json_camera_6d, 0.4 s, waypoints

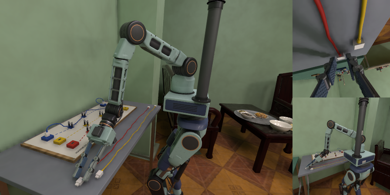R -230 275 539, -28 77 -57, 95 14 -28, 28. Base. Camera 456, 4 -96 -29
{"arm": {"position": [-0.230, 0.275, 0.539], "rotation": [0.140, 0.621, 0.771, 0.949, 0.138, -0.284], "gripper": 0.028}, "base": [0.000, 0.000, 0.000]}

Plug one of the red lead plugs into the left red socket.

{"arm": {"position": [-0.231, 0.278, 0.540], "rotation": [0.145, 0.622, 0.769, 0.946, 0.141, -0.292], "gripper": 0.000}, "base": [0.000, 0.000, 0.000]}
